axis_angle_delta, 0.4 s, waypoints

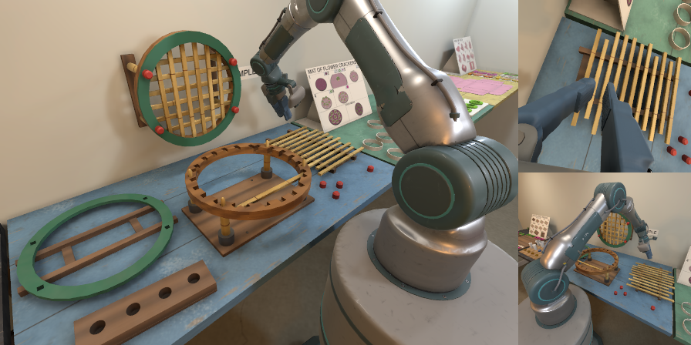R 701 -205 139, 7 -49 -87, -99 -17 2, 17. Base. Camera -91 427 516, 71 -45 -54, -53 -85 0

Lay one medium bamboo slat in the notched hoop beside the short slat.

position: 4.1 -3.4 -4.7; rotation: -0.41 -0.81 0.43 0.8
base: 0.0 0.0 0.0
